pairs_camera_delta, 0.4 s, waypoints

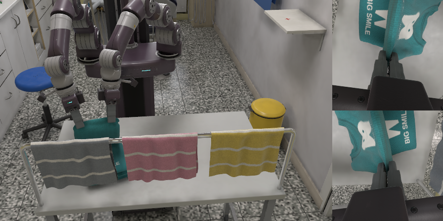R -312 48 1144, 21 87 46, 31 38 -87, 7. L -204 29 1177, -6 92 38, -31 -38 87, 7. Base. Camera 1696, -1 -82 -57

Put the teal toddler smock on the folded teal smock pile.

R: position x=+25 y=+101 z=-17 rotation rx=-1.0 ry=+0.0 rz=-0.2 grip=-2 | L: position x=+26 y=+101 z=-16 rotation rx=-0.7 ry=+0.1 rz=-0.3 grip=-3 | base forward=+0 left=+0 turn_left=+0.0
